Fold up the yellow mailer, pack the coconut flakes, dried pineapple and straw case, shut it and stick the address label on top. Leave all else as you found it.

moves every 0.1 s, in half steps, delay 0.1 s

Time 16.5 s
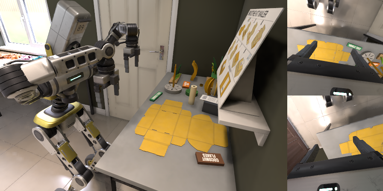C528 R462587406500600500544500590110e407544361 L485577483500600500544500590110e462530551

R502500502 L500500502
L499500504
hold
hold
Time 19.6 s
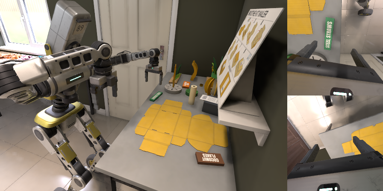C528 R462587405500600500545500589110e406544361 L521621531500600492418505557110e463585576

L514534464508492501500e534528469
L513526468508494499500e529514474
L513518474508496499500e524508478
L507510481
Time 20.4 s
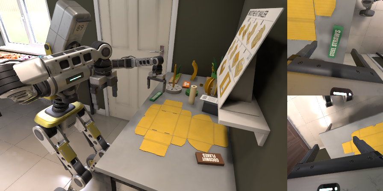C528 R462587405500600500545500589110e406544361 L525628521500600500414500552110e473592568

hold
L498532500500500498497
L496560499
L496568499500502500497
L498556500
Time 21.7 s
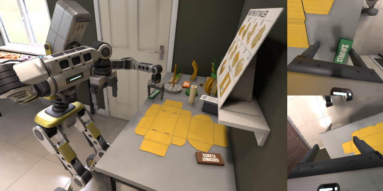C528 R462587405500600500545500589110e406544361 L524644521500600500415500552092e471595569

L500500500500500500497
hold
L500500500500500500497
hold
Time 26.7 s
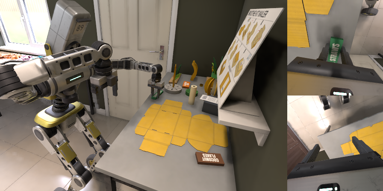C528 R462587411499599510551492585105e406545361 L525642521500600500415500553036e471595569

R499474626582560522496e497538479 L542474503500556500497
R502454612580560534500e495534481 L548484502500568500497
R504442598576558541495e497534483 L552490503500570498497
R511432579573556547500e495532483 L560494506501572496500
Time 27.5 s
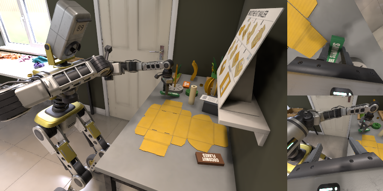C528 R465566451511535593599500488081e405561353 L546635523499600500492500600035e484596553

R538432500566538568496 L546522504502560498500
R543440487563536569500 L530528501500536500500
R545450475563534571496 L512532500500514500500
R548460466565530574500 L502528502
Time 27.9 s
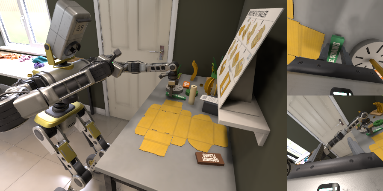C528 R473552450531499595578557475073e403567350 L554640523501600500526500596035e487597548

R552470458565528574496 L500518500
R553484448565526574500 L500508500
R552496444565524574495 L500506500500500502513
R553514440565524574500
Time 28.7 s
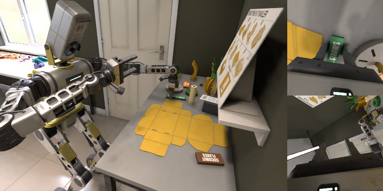C528 R494553428579483559483587547056e400584347 L554644523500600500527500596048e487597547

R522576439565526572496 L499434496e506470501
R510586443565530572500 L496434477500500498503
R499596447563532573495 L490454452500502498506
R488606453561532573500e482520497 L486484416499504496500
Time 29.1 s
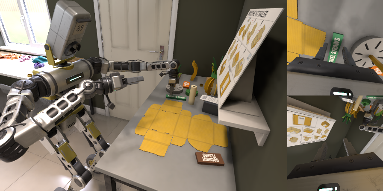C528 R497568416591503541462545581052e399592347 L554633522501600500527500596051e488593547

R475612457561534573496e480516497 L482502391497504493504
R459616465558538575500e482512497 L479512381497504493500
R444618468554540576495e479508494 L479514381499506494504
R427616476550544577500 L479512381499506494500
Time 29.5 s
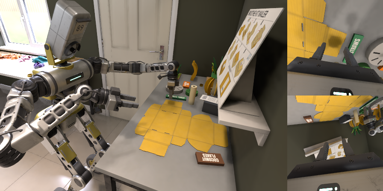C528 R491594407587543525482480596038e393596346 L550632497506600498530500595062e491596538

R412614479548546577496 L477512381497506493504
R398606489545544572500 L479512381497504493500
R395598497542540562500 L479512383497504493503
R415580510546528526500 L481510395497504495500
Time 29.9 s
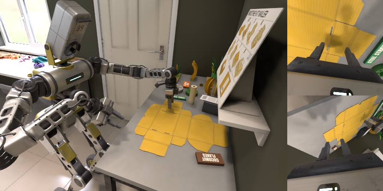C528 R474615403565573521526453584034e388598345 L546635475510599497534499594066e493599528

R438562522551516486500 L485508410497504495500
R451546526550508468500 L486506427499504496500
R462532522539506472500 L491504456
R473522516528504478500 L498502486
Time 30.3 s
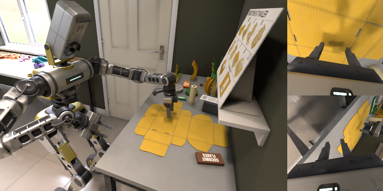C528 R458630407569561540535424555034e358601345 L542637454513599496537499593069e493600513

R480518513523502482500 L502500500498500500500
R480518511523504484500
R480520511523504486500e470492507
R480518513521504485500
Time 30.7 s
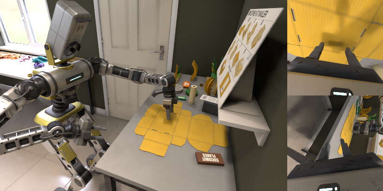C528 R453634410577543546526412539034e350599347 L542637453513599495537500593069e493600513

R478518511521502483500
R478518511523502484500
R480518511521502485500
R480520511520504487500
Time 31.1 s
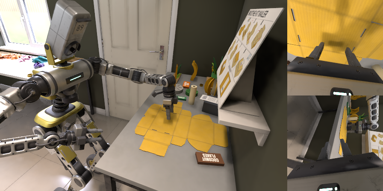C528 R449638412582526551516404524034e342604351 L542637453513599495537500593069e493600513

R478520509520504487500
R479518507520504487500
R479518507519504485500
R478518509521504485500
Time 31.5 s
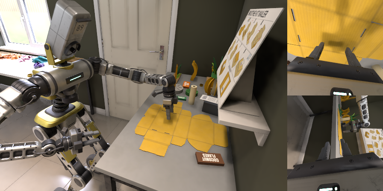C528 R445642414585512551508401511034e337610356 L542637453513599495537500593069e493600513

R483514507516504489500
hold
hold
hold
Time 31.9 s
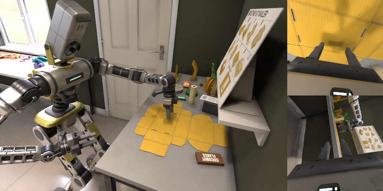C528 R441644415587500550500400500034e334614361 L542637453513599495537500593069e493600513

L500524500
L500544498
L500546500
L500530500
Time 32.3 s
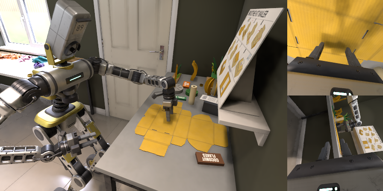C528 R441644415587500550500400500034e334614361 L542643453513599495537500593069e493603513

L500516500
L496516501
L479516507e498508522
L457516513
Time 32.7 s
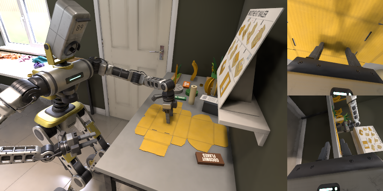C528 R441644415587500550500400500034e334614361 L542643453514599494537500593069e492603513

L444518519
L442518521
L442518519
L441518512
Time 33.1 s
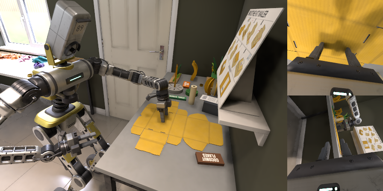C528 R441644415587500550500400500034e334614360 L532643456516599494537500593069e491606523

L440518508
L441518502503498505500
L441518498
L440518492
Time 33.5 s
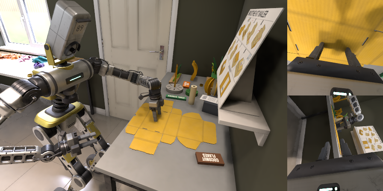C528 R441644415587500550500400500034e334614360 L521643457515599494535500594069e490609526

L439518488
L440518484
L440518484e499502494
L440518484501500504500e503492496
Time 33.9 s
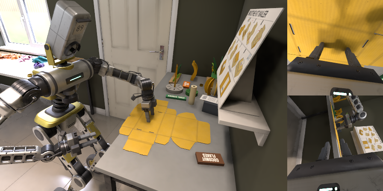C528 R441644415587500550500400500034e334614361 L510643454515599494535500594069e489610525

L440518486e503494492
L440518484e502500488
L440518484e504494488
L442518484e504492487
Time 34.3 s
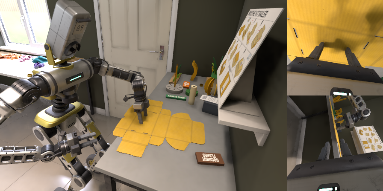C528 R441644415587500550500400500034e334614361 L500643451515599494534500594069e491607524

L459518491e502498490
L480518497501500504500e499504496
hold
hold
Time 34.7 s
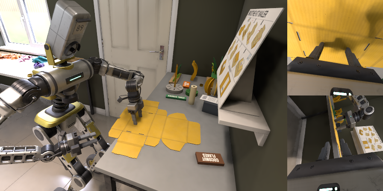C528 R441644415587500550500400500034e334614361 L494643449515599494534500594069e491606522

R531500497500494500500 L492504499
R561500496500490500497 L492486501501500504500e507480497
R569500501500490500500 L502454502503496505500e518442499
R559500514 L513428508505486507500e523412498
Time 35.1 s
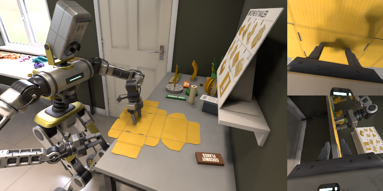C528 R450644414584500554500400500031e340617358 L493642450513599495534500594069e492605522

R551500523500498500495 L523442520515456519500e519400493
R544500526 L533470532527428531500e513408486
R531502519 L539484535532414538500e508428479
R518500511e510508504 L541488535532412538500e502448474
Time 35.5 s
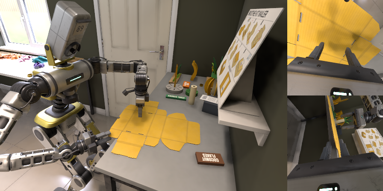C528 R460644420583500555500400500026e352626359 L500631455491599514490485598069e496582519

R509500506 L541490533532412538500e501464470
R504502503500500502474 L541490531532412538500e499476469
L542488527532412538500e497488467
L543486521526412539500e499508469
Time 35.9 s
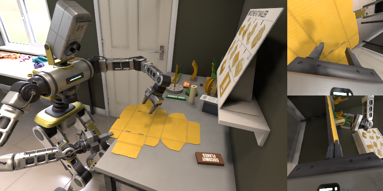C528 R462644420583500555500400500002e353627359 L509629462453586518442454567069e496577513

R500500500500500500500 L546486516503412541500e502526498
L549490512481412539500e500536538
L553486511469412537500e500542559
L555484509467412537500
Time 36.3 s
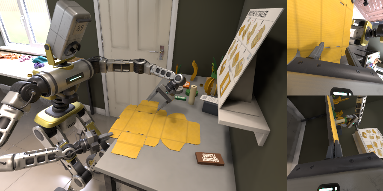C528 R462644420583500555500400500002e353626359 L518626464431570480428438532069e496581514

L559484510467412539500
L563482511467412539500
L567482511467412539500e467564598
L564482515472418536500e458574592
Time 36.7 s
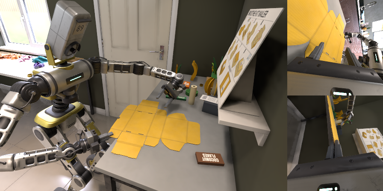C528 R462644420583500555500400500002e353626359 L532622467452535420440420501069e491594536

L542488513482448521500e465548561
L515494505493480507500
hold
hold
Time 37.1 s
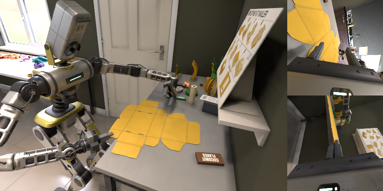C528 R462644420583500555500400500002e353626359 L538620468470524408449414494069e487601544

L500500500
hold
R490502496
R475502494500504500500
R463500490500506500500
R459500489500506500500
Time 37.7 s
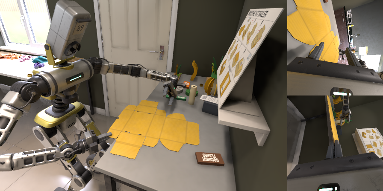C528 R458644420584500554500400500002e348625360 L538620468469524408449414494069e487601544

R461500489500506500500
R461500491500506500500
R469506493497504491500
R487518496490502476500
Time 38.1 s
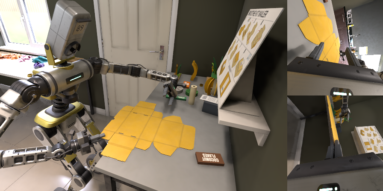C528 R451644418586500550500400500002e340623362 L538620468469524408449414494069e487601544

R500526498486500465500
R504530499484500463500
R506530499486502463500
R509528497486502463500
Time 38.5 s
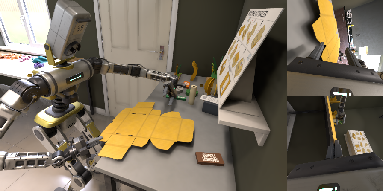C528 R449649417584481551473404509002e341631369 L538620468469524408449414494069e487601544

R509522497489502472500
hold
R502504498498502500500
R500500498498500502500
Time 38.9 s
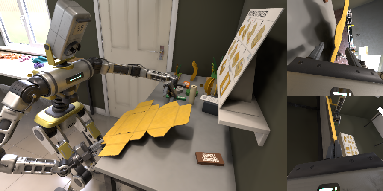C528 R450653417580470552457411515002e344636372 L538620468469524408448414494069e487600544

hold
hold
L484504465488506508477
L467508430479512515460e506546450
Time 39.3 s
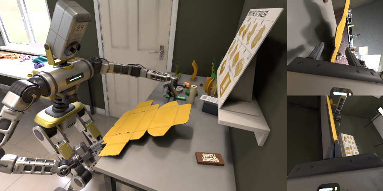C528 R450653416580471553457411516002e345635372 L538620468469524408449414494069e487601544

R502502500 L462512413477516518460e501558431
L465508421477514516487e499550431
L475506445486508512500e498534453
L487504471e497518481
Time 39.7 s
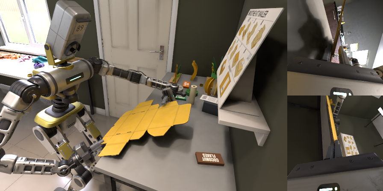C528 R450653416580470553457411515002e345635372 L530622451458504409460409515024e488612530

L495500491
L499500496
hold
hold
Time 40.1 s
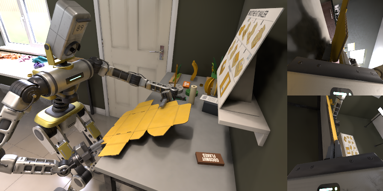C528 R450653416580470552457411515002e345635372 L529622449458503409461409515024e487613529

L500500500500500500476
hold
hold
hold
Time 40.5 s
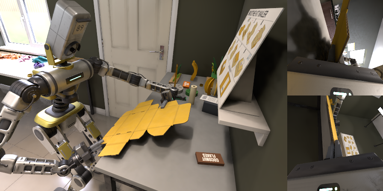C528 R451653416580470552457411516002e345635372 L529622449458503409461409515002e487613529

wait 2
R496486499510502528500 L502502500496500487500
R492470501521502556500 L502506500494498475500
R494460501528500574500 L498512502492500472500
R498456502532500578500 L496518501492502476500
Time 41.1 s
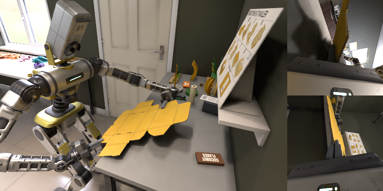C528 R449649417586488550482402507002e340625364 L529623449459505409451415517002e487613530

R502458500530500578500 L494520501493502479500
R508462499529502572500 L488518500493502479500
R512466498525502567500e547438447 L484508501492502476500
R517472497524504563500e551456460 L477496504490504474500
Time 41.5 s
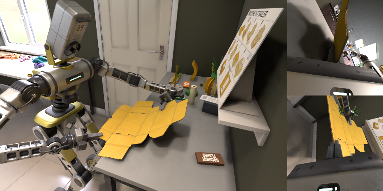C528 R449641417582525552537408487002e345608351 L529626449461506408438425521002e485615532

R519478495524502561500e551478474 L473484506489504470500
R524482492526504565500 L468478507488504465500
R528482490528504576500 L464478508486504461500
R530486489531504582500 L460482510485504457500
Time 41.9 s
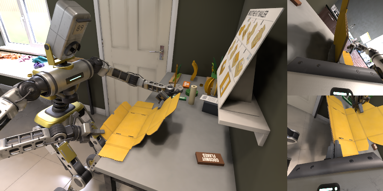C528 R452636416563551559575439474002e358606347 L524622451462508408422444527002e482616540

R535490488533504585500 L458484511485504455500
R537496488533504585500 L456486511485504455500
R536502490531504584500 L456490511483504457500
R536508490531504584500 L453494512483504455500
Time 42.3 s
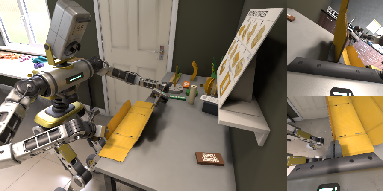C528 R457634414530564571594493467002e375610347 L517619454465509407410471531002e478617547

R536514492531504582500 L451498514482504452500
R534522493533504583500 L451504516482504450500e467504541
R532526493533506583500 L451508516480502450500e465504541
R523522496522506561500 L450514518480502448500
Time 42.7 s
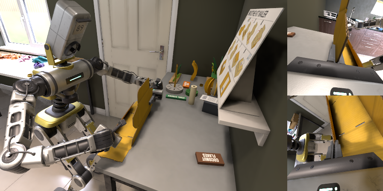C528 R463635411491554584579555473002e397613354 L508618456467509406406508533002e471619556

L452522520480504448500
R502504502495504483500 L454530519480504448500
R493496507482504448500 L461534518480504450500
R485492508472504424500e416484456 L465540516480504452500
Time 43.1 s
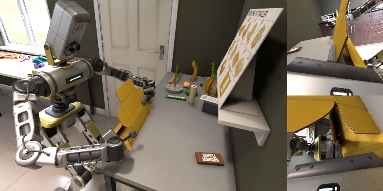C528 R465636411482545588566572477002e403614357 L497620460471509405417548530002e463620563

R477492506467502415500 L467544515482502450500
R477496506468500422500 L478534511486500463500
R479502505471500430500
R483506503475500441500 L517496497509502522500
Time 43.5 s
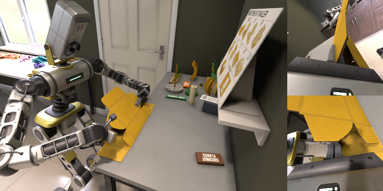C528 R460633413515562577592520466002e384611349 L490626463473506404439576522002e454625566

R488508502478500450500 L541474487523502559500
R490508500482500461500 L562462480531500580500
R494510499487500469500 L573466478532498586500
R498508498491500480500 L573480478531498582500
